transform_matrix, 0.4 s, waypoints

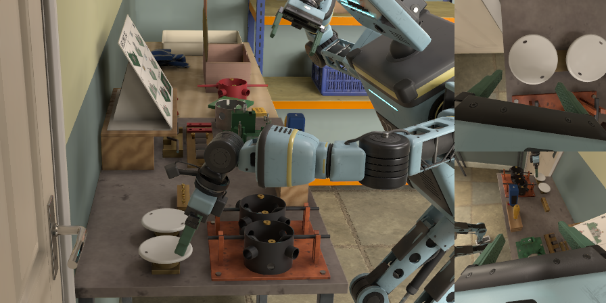R 324 -281 1171, 45 62 -64, 89 -24 40, 110. L 717 286 901, 33 -13 -93, -39 -92 -1, 110. Camera 950 1637 1630, -21 -91 -37, -98 22 2
right matrix: -0.094 0.886 0.455 0.324 0.752 -0.236 0.615 -0.281 0.652 0.400 -0.644 1.171; gripper: 0.110
left matrix: 0.858 -0.394 0.330 0.717 -0.371 -0.919 -0.132 0.286 0.355 -0.009 -0.935 0.901; gripper: 0.110

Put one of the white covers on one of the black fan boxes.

left matrix: 0.858 -0.395 0.329 0.733 -0.372 -0.919 -0.133 0.278 0.354 -0.009 -0.935 0.870
